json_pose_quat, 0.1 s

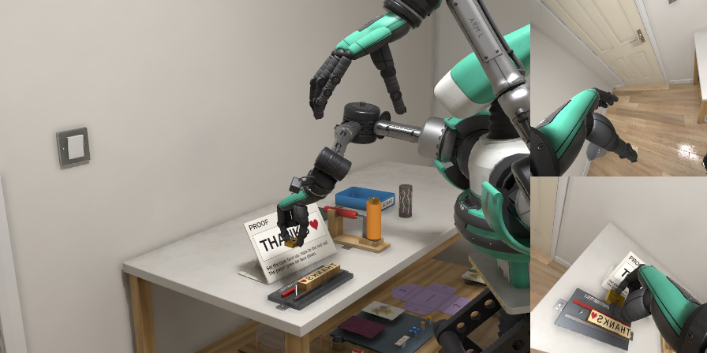R 481 -114 135, 1 -3 -100, 75 -66 2, 10, tips 15 29 125, 15 64 125, 7 45 63, -10 43 56, -22 42 51. L 379 357 511, 1 0 -100, -100 0 -1, 96, tips 15 12 123, 21 -106 124, 4 -106 125, -13 -107 122, -28 -104 102. Base. Camera 479 1275 652, 4 -97 -25, -100 -3 -4
{"right": {"position": [0.481, -0.114, 0.135], "rotation": [0.014, 0.912, 0.411, -0.003], "gripper": 0.010, "thumb": [0.015, 0.029, 0.125], "index": [0.015, 0.064, 0.125], "middle": [0.007, 0.045, 0.063], "ring": [-0.010, 0.043, 0.056], "little": [-0.022, 0.042, 0.051]}, "left": {"position": [0.379, 0.357, 0.511], "rotation": [0.003, -0.707, 0.708, -0.002], "gripper": 0.096, "thumb": [0.015, 0.012, 0.123], "index": [0.021, -0.106, 0.124], "middle": [0.004, -0.106, 0.125], "ring": [-0.013, -0.107, 0.122], "little": [-0.028, -0.104, 0.102]}, "base": [0.000, 0.000, 0.000]}

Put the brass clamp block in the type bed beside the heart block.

{"right": {"position": [0.482, -0.080, 0.089], "rotation": [0.008, 0.905, 0.425, -0.001], "gripper": 0.000, "thumb": [0.017, 0.050, 0.118], "index": [0.018, 0.048, 0.120], "ring": [-0.010, 0.043, 0.055]}, "left": {"position": [0.379, 0.356, 0.511]}}
